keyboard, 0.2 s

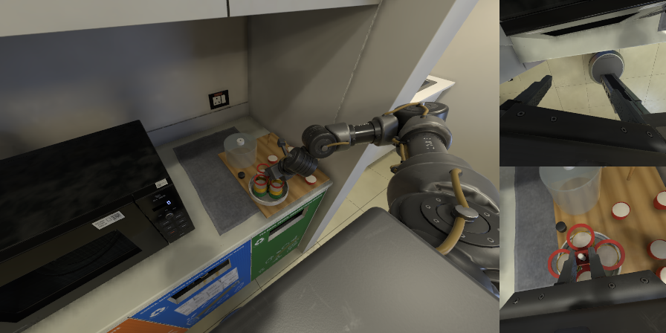R 83 541 494, -34 78 52, 84 0 55, 21. L -439 266 0, 0 100 0, 98 0 21, 110. Base. Head -32 46. Camera 1586, 0 72 69, 100 0 0

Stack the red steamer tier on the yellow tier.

R> f8 x21
